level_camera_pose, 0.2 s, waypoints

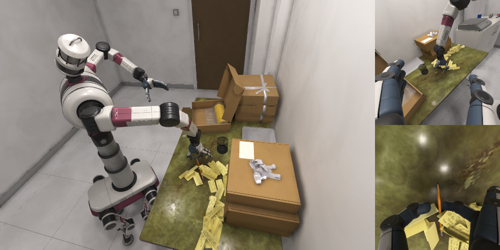R -30 1037 886, 1 100 1, 98 -1 21, 19, tips 0 -21 128, 23 99 133, 0 15 130, -23 100 131. L -265 660 1161, 62 34 -70, -78 28 -55, 126, tips 0 76 145, 23 -74 147, 0 -74 147, -23 -74 147. Camera 1078, -6 64 77, 100 9 0
R493759472501600501598499521019t500500500i500500500m500500500r500500500 L434665540562534430422528445126t500500500i500500500m500500500r500500500

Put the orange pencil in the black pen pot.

R493762472499600501598501521019t500502501i500503497m500503501r500502499 L434665540562534429422528445126
